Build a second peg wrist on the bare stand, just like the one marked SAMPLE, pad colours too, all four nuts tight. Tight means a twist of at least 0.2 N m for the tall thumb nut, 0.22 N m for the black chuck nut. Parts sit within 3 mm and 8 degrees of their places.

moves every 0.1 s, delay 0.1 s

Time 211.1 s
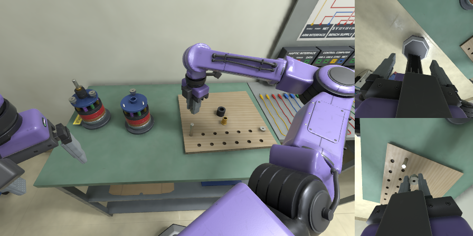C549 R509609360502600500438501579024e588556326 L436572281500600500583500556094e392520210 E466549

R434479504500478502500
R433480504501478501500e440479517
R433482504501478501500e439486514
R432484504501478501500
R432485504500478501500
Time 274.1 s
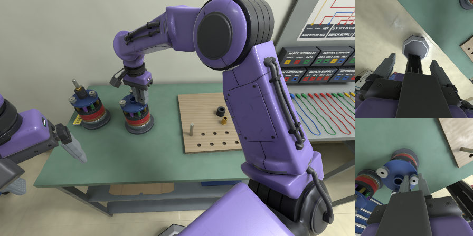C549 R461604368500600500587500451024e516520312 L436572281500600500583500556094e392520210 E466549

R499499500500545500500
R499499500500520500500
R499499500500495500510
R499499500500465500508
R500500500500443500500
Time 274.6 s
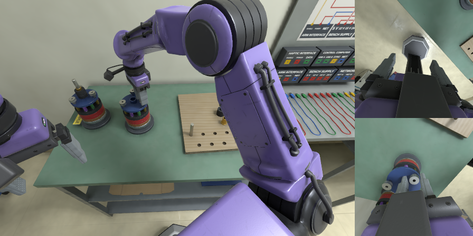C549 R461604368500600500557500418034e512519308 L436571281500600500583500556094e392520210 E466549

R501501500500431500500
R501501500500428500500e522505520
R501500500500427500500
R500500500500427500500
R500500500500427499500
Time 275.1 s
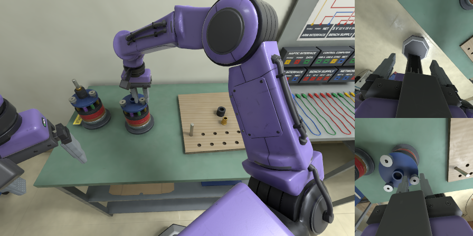C549 R461604368500600500600500500032e520521316 L436572281500600500583500556094e392520210 E466549

R500500500500427500500e520513520
R501500500500427500500
R501500500500427500500
R500500500500428500500e516517518
R500500500500428500500
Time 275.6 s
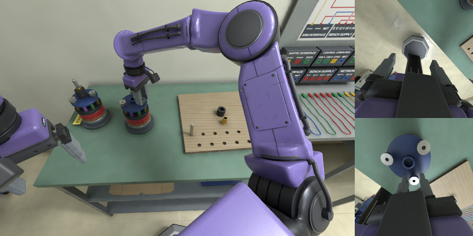C549 R461604368500600500543500590032e529526324 L436571281500600500583500556094e392520209 E466549

R500500500500428500500
R500500500500427500500e513519516
R500500500500427500500
R500500500500427500500
R501500500500427500500
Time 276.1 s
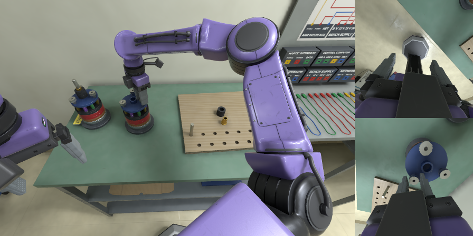C549 R461604368500600500439500579032e535534331 L436571281500600500583500556094e392520210 E466549

R500500500500427500500e508520511
R500500500500427500500
R500501500500428500500
R500500500500428500500e506520509
R500500500500427500500
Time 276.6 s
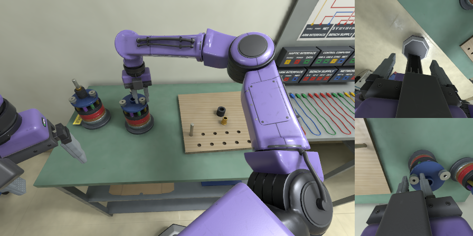C549 R461604368501600500405500469032e538543336 L436571281500600500583500556094e392520209 E466549

R500500500500427500500
R500501500500429500500e503518506
R501500500500440500500
R500500499500454500500
R500500500500473500500
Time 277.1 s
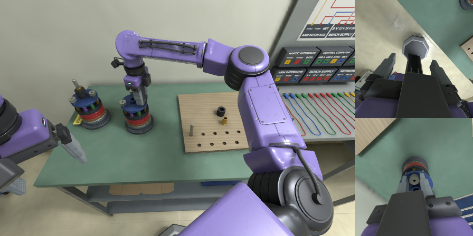C549 R461604368500600500478500402032e539551339 L436572281500600500583500556094e392520209 E466549

hold
R500500500500497500500
hold
hold
R500500500500512500481
R500500500500527500500e500497499
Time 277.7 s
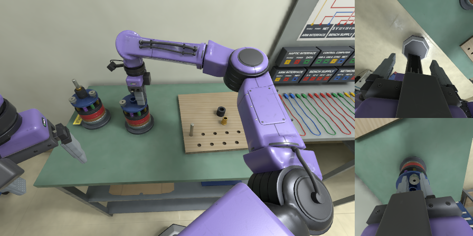C549 R461604368500600500495500400032e540552339 L436572281500600500583500556094e392520210 E466549

R500500500500546500500
R500500500500560500500
R500500500500568500500
R500500500500571500500e497482493
R500500500501572500500
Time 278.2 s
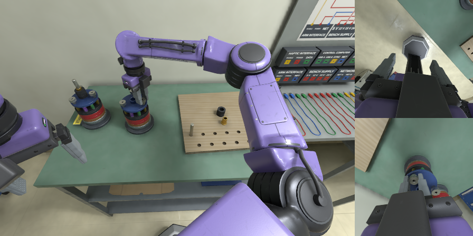C549 R461604368500600500433500425024e539548338 L436572281500600500583500556094e392520210 E466549

R500500500501572500500
R500500500501572500500e495481491
R500500500500571500500
R500499500500571500500
R500499500500572500500e491481488
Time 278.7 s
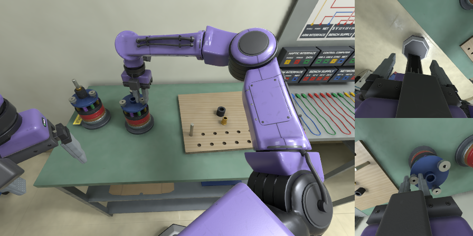C549 R461604368500600500403500525024e537539334 L436572281500600500583500556094e392520210 E466549

R500499500500572500500
R499499500500572500500
R499499500500572500500e487482486
R499499500500572500500
R499499500500572500500
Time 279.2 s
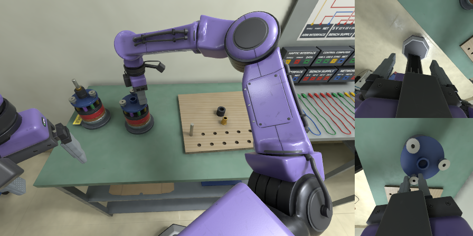C549 R461604368500600500467500594024e532531328 L436571281500600500583500556094e392520210 E466549

R499499500500571500500
R499499500500571500500e483486483
R499499500500571500500
R499499500500572500500
R499499500500572500500
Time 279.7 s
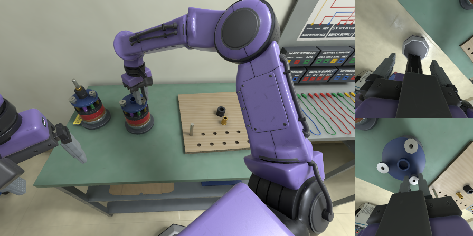C549 R461604368500600500576500565024e526524321 L436571281500600500583500556094e392520210 E466549

R499499500500572500500e480491482
R499499500501571499500
R499499500501571499500
R499499500501569499500
R499499500500560500500
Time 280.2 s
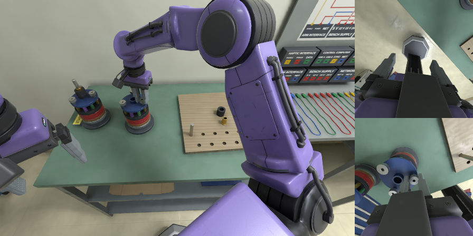C549 R461605368500600500592500462024e517520313 L436571281500600500583500556094e392520209 E466549

R499499500500545500500
R499499500500519500500
R499499500501494500510
R500499500500467500508e512501510
R500500500500447500500
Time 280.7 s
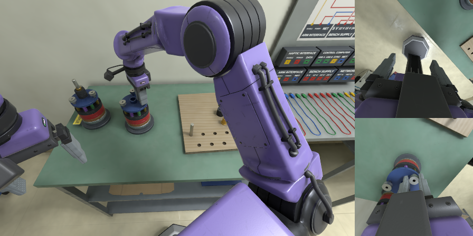C549 R461604368500600500556500417026e512519308 L436572281500600500583500556094e392520210 E466549

R501501500500435500500
R501501500500431500500
R501500500500431499500e521506520
R500500500500431499500
R500500500500432500500
